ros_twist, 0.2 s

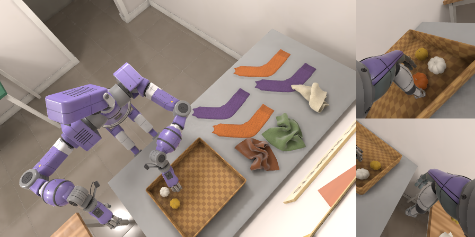R 491 -342 212, 0 0 -100, 100 0 0, 75, tips 16 2 124, 22 91 125, 4 92 125, -12 92 122. L 555 -39 58, 0 0 -100, -96 27 0, 75, tips 15 -2 124, 21 -92 126, 4 -92 125, -12 -92 122. Base. Camera 887 25 1311, -42 17 -89, 68 71 -19

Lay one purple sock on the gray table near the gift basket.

right_twist: {linear: {x: 0.000, y: 0.000, z: 0.000}, angular: {x: 0.00, y: 0.00, z: 0.00}}
right_gripper: {position: 0.075}
right_thumb: {thumb_x: 0.000, thumb_y: 0.000, thumb_z: 0.000}
right_index: {index_x: 0.000, index_y: 0.000, index_z: 0.000}
right_middle: {middle_x: 0.000, middle_y: 0.000, middle_z: 0.000}
right_ring: {ring_x: 0.000, ring_y: 0.000, ring_z: 0.000}
left_twist: {linear: {x: -0.005, y: 0.015, z: 0.150}, angular: {x: -0.01, y: 0.00, z: 0.02}}
left_gripper: {position: 0.075}
left_thumb: {thumb_x: 0.000, thumb_y: 0.000, thumb_z: 0.000}
left_index: {index_x: 0.000, index_y: 0.000, index_z: 0.000}
left_middle: {middle_x: 0.000, middle_y: 0.000, middle_z: 0.000}
left_ring: {ring_x: 0.000, ring_y: 0.000, ring_z: 0.000}
cmd_vel: {linear: {x: 0.000, y: 0.000}, angular: {z: 0.00}}
